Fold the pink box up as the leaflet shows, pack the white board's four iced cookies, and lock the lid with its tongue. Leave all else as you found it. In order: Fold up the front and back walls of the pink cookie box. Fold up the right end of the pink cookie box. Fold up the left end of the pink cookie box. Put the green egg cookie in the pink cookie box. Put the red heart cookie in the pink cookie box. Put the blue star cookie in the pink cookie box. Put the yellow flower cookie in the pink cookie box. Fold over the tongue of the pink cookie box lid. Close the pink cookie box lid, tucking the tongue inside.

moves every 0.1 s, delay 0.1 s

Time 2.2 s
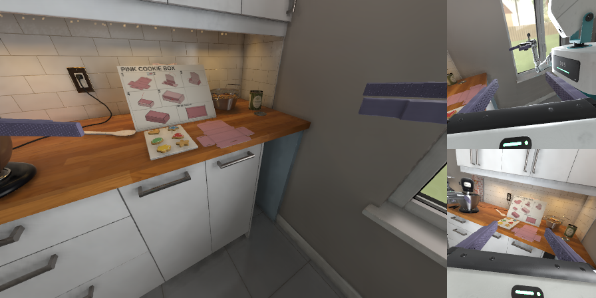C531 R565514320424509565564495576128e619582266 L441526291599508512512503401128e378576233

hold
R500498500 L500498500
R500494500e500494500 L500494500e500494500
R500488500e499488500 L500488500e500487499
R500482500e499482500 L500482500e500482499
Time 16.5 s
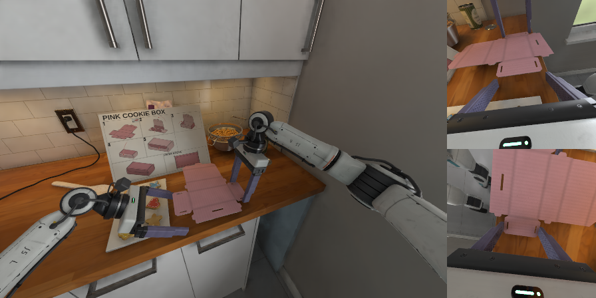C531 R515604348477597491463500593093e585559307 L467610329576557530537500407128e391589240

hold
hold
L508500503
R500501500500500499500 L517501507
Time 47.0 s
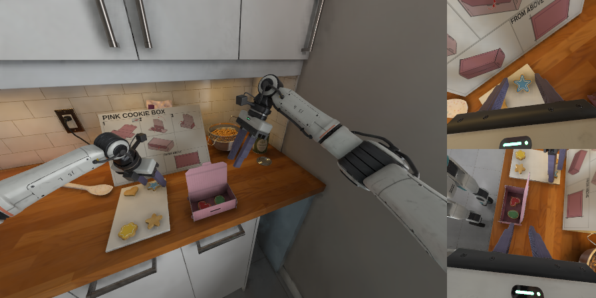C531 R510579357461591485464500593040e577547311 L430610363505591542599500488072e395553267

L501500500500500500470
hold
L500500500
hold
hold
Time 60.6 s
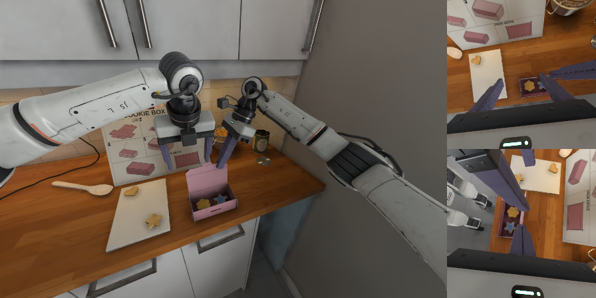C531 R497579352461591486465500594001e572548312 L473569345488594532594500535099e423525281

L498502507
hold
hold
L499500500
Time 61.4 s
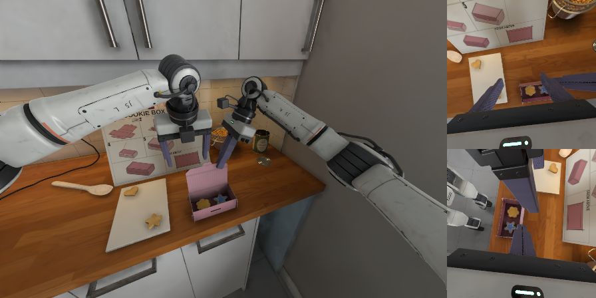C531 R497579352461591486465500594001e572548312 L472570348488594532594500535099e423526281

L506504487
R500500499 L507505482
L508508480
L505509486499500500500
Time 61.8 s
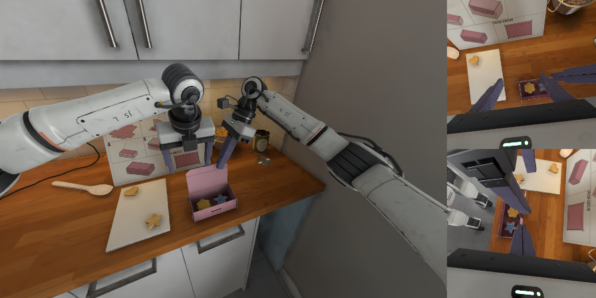C531 R497579351461591485465500594001e572548312 L474573343488594533593500536099e421527281

L502508494
L500507499
L499506502
L498504504
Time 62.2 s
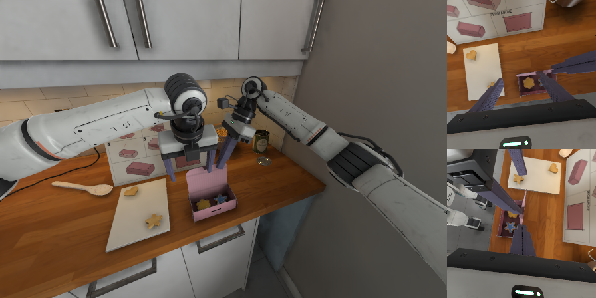C531 R497579352461591486465500594001e572548312 L476577339488594533593500536099e420529281

L497502506
L498501505
R500500499499499500540 L499500502
R501500499499499500540 L502498493
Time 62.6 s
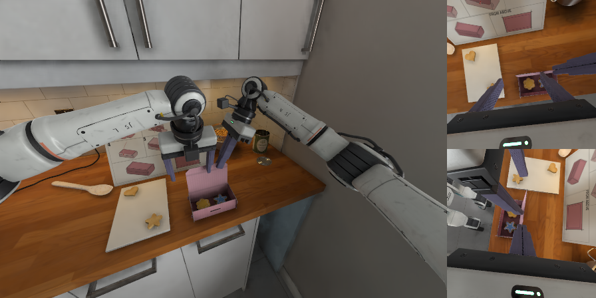C531 R497579352460591486466499594001e572548312 L475578341488594532594500535099e420529281

R500500499500499500540 L505497485
R500500499500499500540 L505497488
R500500499500500500540
R500500500500500500540
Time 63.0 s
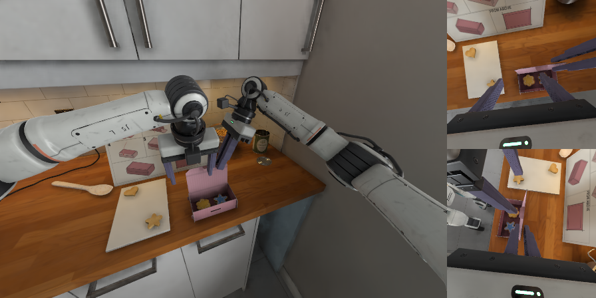C531 R497579352461591485465500594024e571548312 L477577336488594532593500536099e420529281

R501500501500500500540 L500500500
R500500500500500500540
R500500500500500500540
R500500500500500500540
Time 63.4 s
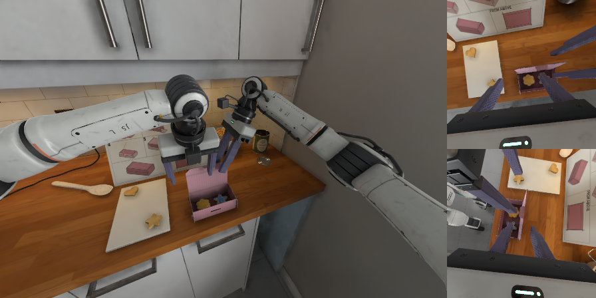C531 R497579352461591485465500594070e571548312 L477577336488594532593500536099e420529281

R500500500500500500526
hold
hold
hold
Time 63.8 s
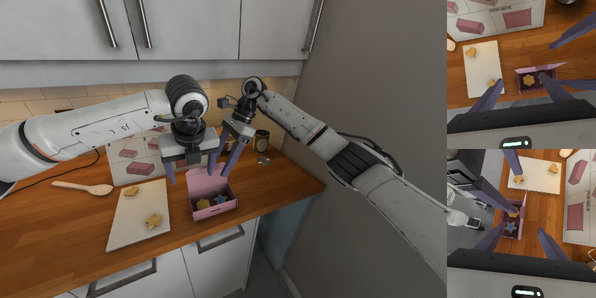C531 R497579352461591485465500594099e571548312 L477577336488594532593500536099e420529281

hold
R517508504 L500492501
R534516507500499500500 L499484502
R536525501 L498486508
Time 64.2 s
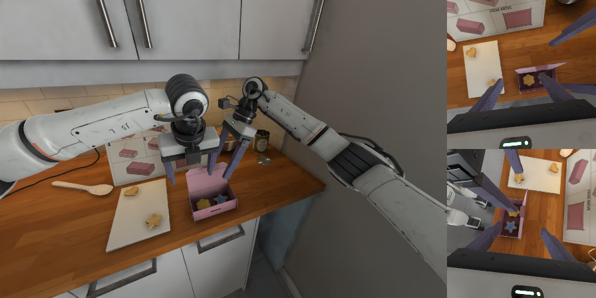C531 R500581352461591485465500594106e574548312 L477576337488594532593500536099e421528281

R528532493 L495493514
R519537490 L492497518
R511539489 L492499519
R500540487 L493502518
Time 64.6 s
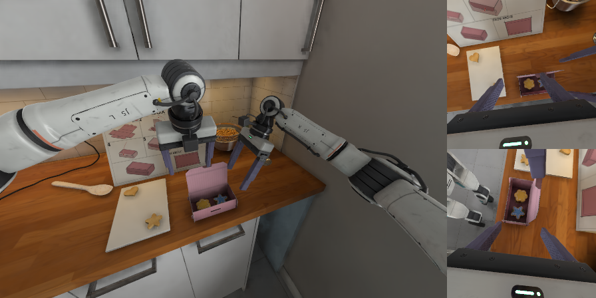C531 R512594351461591485464499593106e586556307 L475572342488594532593500536099e422526281

R490537487 L494505516
R487526491 L496512509
R489514494 L499516503
R494506497 L500511500
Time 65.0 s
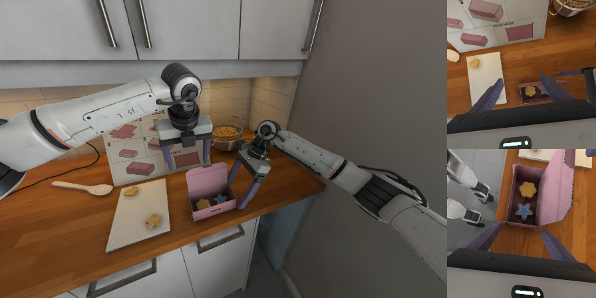C531 R509610345461591485464500593106e588565304 L472575348488594532593500536099e423528281

hold
hold
R500500500500500500481
hold
hold
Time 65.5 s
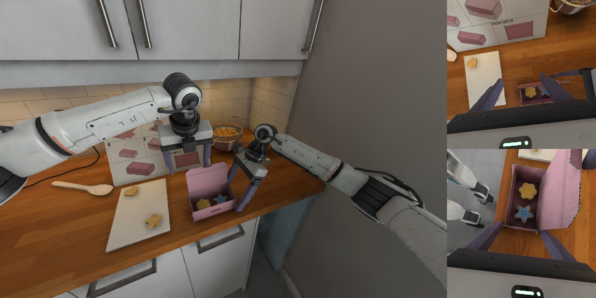C531 R508611345461591485464500593106e588565304 L472577348488594532593500536099e423529281

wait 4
R500500500500500500492
hold
hold
L504502489
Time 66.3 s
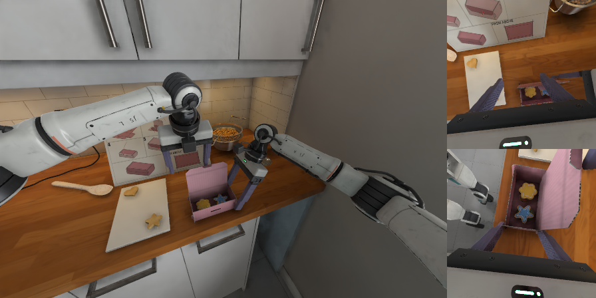C531 R508611345461591485464500593093e588565304 L472577348488594532593500536099e423529281

L509505477
L512511468
L513518465499500500500
L513527467497500499500
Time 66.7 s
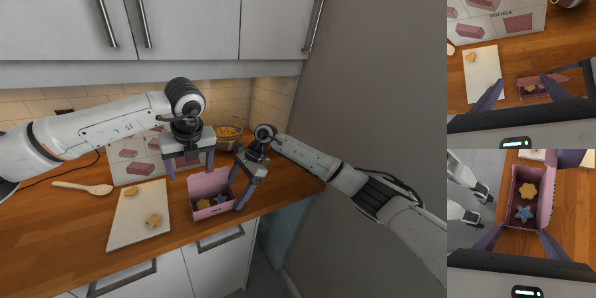C531 R508611345461591485464500593093e588565304 L476579340488594533593500536099e420530281

L511533472496500499500
L507535481497500499500
L505534487
L505526487497500499500
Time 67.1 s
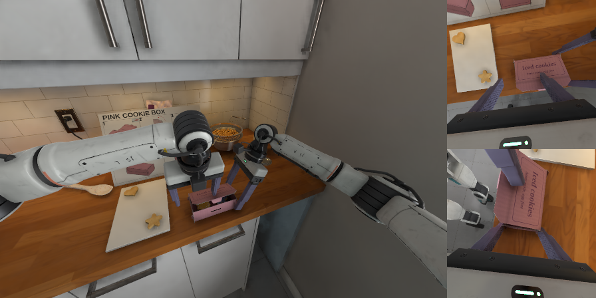C531 R508611345461591485464500593093e588565304 L480594327489595530593500536099e418539281

L506518485495500498500
L507512482492500497500
L507509481489501496500
L505510488488501496500
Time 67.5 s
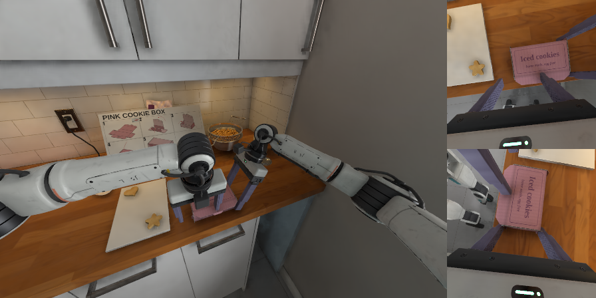C531 R508611345461591485464500593093e588565304 L483602320492597521593500536099e418543281

L502513496488500496500
L500515499490500497500
L498514501493500499500
L498509502497500500500
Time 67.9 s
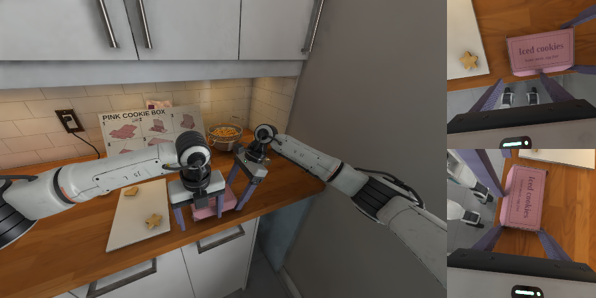C531 R508611345461591485464500593093e588565304 L484606318498600506593499536099e418547281

hold
hold
L499499503
L498500505
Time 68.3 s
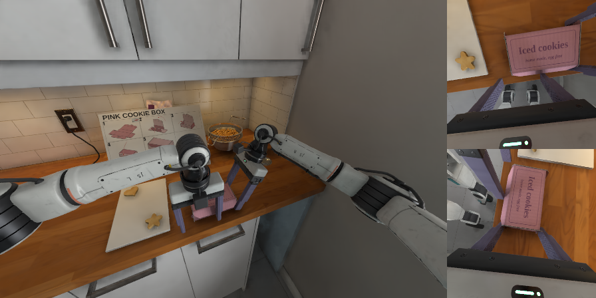C531 R508611345461591485465500594093e588565304 L484608318498600505594500535099e418547281

R500500499 L497501506
L498502506500499500500
L498503506499499499500
L497504507498499499500
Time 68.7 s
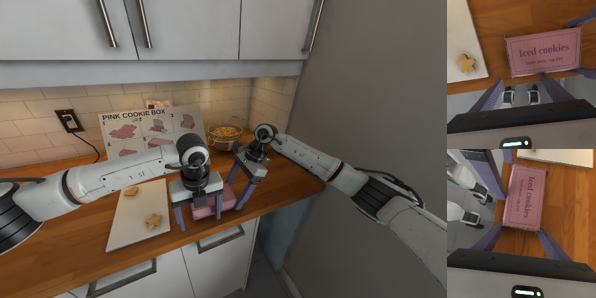C531 R508611345461591486465500594093e588565304 L483609320498600504594500535099e419548281

L496505508498499500500
L496505508499499500500
L496504508499498500500
L495503508
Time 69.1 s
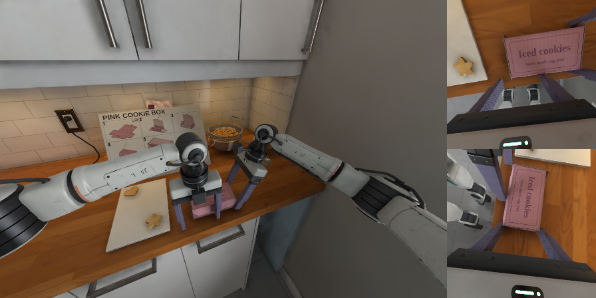C531 R508611346460591487467499594093e588565304 L483610321501600500594499533099e419549281

L497502505502497502500
L500501496506497503500
L503500488509497504500
L504499489506498503500
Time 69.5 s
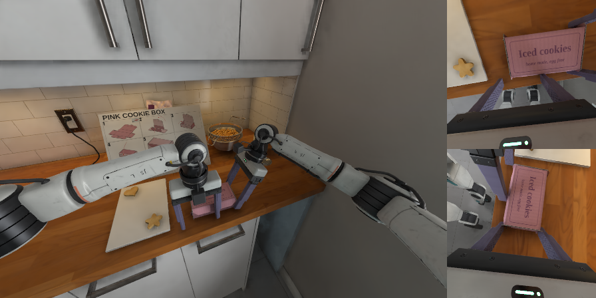C531 R508611345461591486465500594093e588565304 L483610320499600505594499534100e418548281

hold
hold
hold
L498501501499500500500
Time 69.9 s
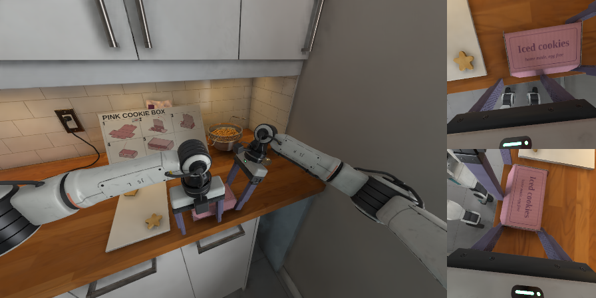C531 R508611345461591485464500593093e588565304 L484610318497600508594500535099e418548281

L497502502498501500500
L497502503498501499500
L499501503498500499500
L499500502
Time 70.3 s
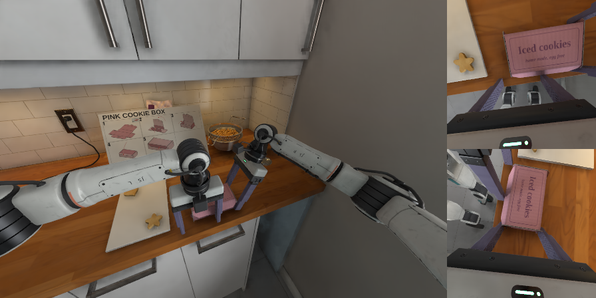C531 R508611345461591485464500593093e588565304 L483611319498600506594500534100e418549281

hold
hold
L499500501
L499501502
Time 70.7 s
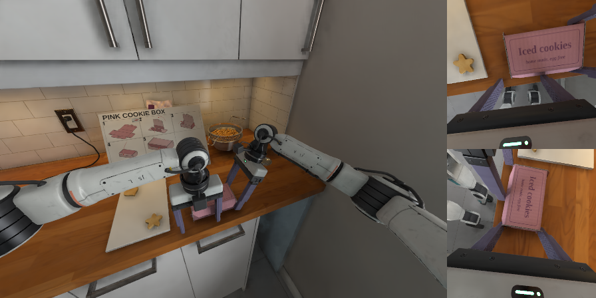C531 R508611345461591485465500594093e588565304 L483611319498600505594500534100e418549281

L499501503
L499501503499500500500
L499501503
L499501503
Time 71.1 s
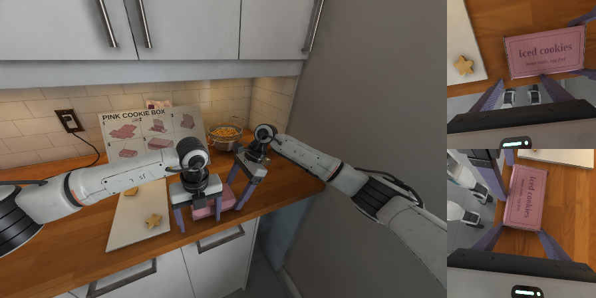C531 R508611345461591485465500594093e588565304 L483611320498600504594500534100e418549281

L499501502500499499500
hold
hold
hold
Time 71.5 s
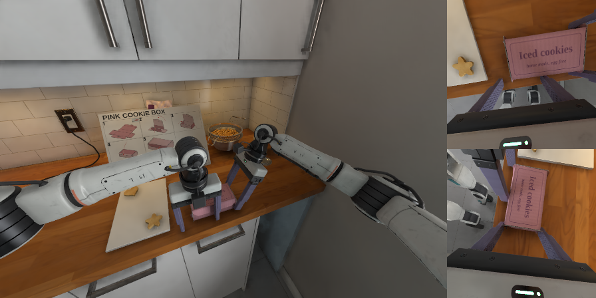C531 R508611345461591485465500594093e588565304 L482611321499600503594500534100e418549281

L499500502499500500500
L498501504498500500500
L498501505498499500500
L498500505498499499500
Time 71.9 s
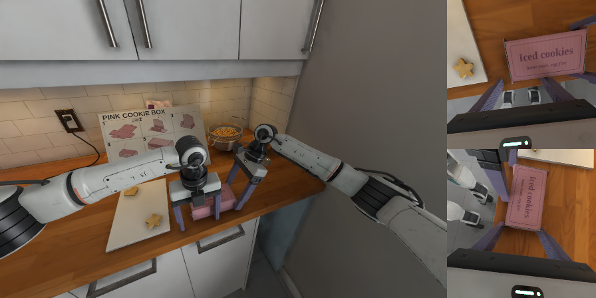C531 R508611345461591485465500594093e588565304 L482612322499600501594500534099e419549281

L498500505
L498500504
hold
hold
L500500498502499501500
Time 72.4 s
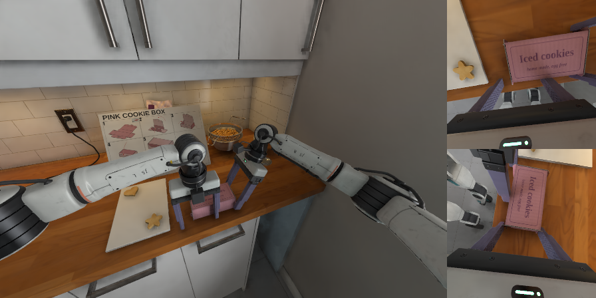C531 R508611345460591486466500594093e588565304 L482612323500600500594500534099e419549281

L502499494
L503498492503499501500
L503498492504499501500
L502498495
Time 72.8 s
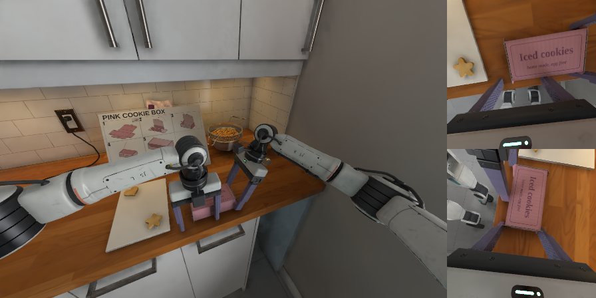C531 R508611345461591485464500593093e588565304 L482611321499600503594500534099e418549281

L501499498
hold
hold
R500500501500500500517
hold
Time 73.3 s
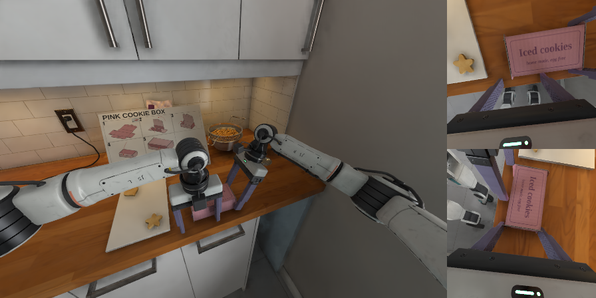C531 R508611345461591485464500593093e587565304 L483611319498600505594500535099e418549281

R500500500
hold
hold
hold
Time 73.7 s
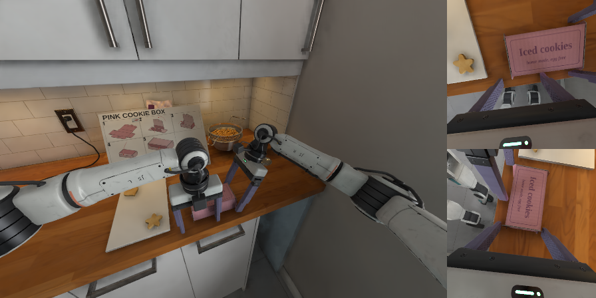C531 R508611345461591485464500593110e587565304 L483611319498600505594500535099e418549281

R504497501 L499496497503503501500
R511492504501501498500 L496489492507507502500
R515484505502501496500 L491480488510510502500
R515479505501500496500 L485472484510511502500
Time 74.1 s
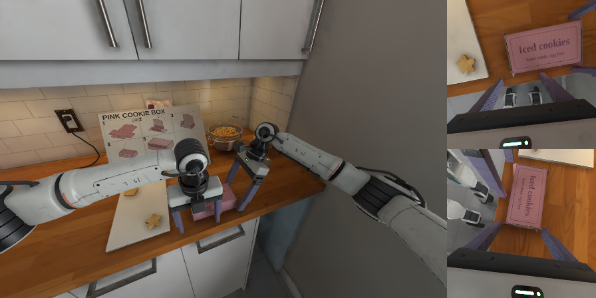C531 R510609346462591486464500593110e588564304 L482609318497599510595499530099e416547280

R511475505501500496500 L478469484510511502500
R507473503501500496500 L474470486510511502500
R504475501502500496500 L476475489510511502500
R503480501502501496500 L483483492510511502500
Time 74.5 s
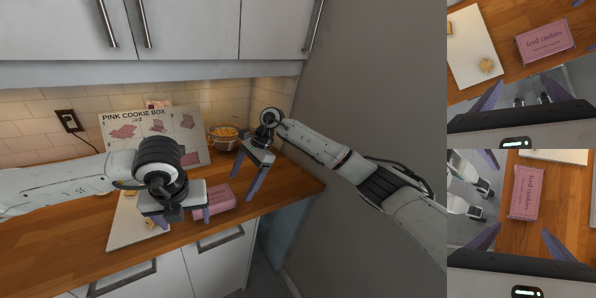C531 R515598348467594487465500594110e589558306 L473596311498596527599498513099e403541274

R502487501 L490491496507509502500
R501495501500500499500
hold
L500500500500500500500
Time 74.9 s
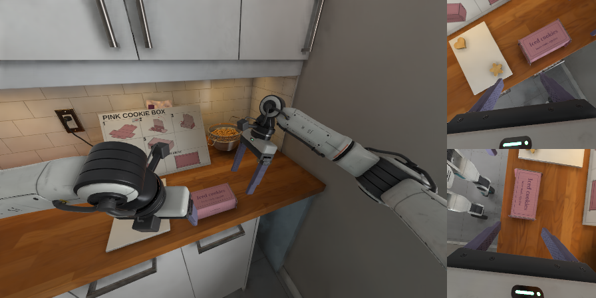C531 R516592348471595489465500594110e588554307 L468591309500593537600500501099e396539269

hold
hold
hold
R500500500
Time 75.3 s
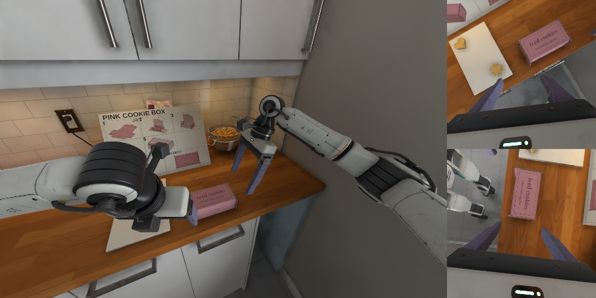C531 R516592348471595489465500594110e588554307 L468591309500593538600500500099e395539269

hold
hold
hold
hold
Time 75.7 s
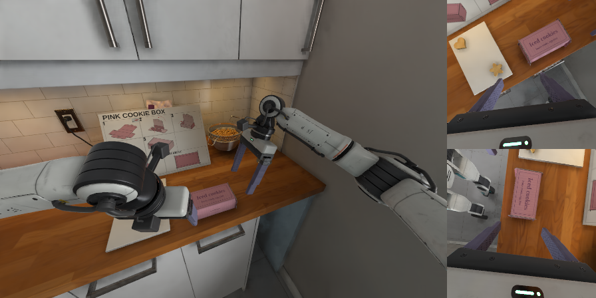C531 R516592348471595489465500594110e588554307 L468591309500593537600500501099e395539269

hold
hold
hold
hold
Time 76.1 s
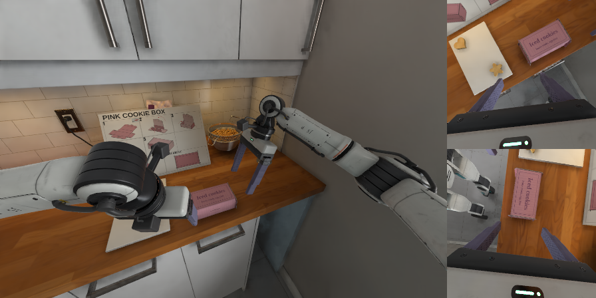C531 R516592348471595489465500594110e588554307 L468591309500593537600500501099e395539269

done
